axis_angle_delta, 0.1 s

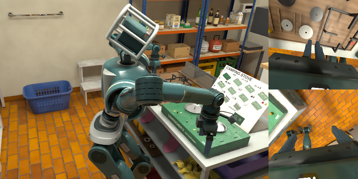R 389 -304 1036, 0 0 -100, 0 -100 0, 110. L 175 580 946, 2 -3 -100, 46 -89 3, 12. Base. Camera 144 -1110 1662, -6 89 -45, 100 9 4

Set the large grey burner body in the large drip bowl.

right position: 0.0 0.0 0.0
left position: -1.4 2.1 -4.0; rotation: 0.77 0.41 -0.49 2.1
base: 0.0 0.0 0.0
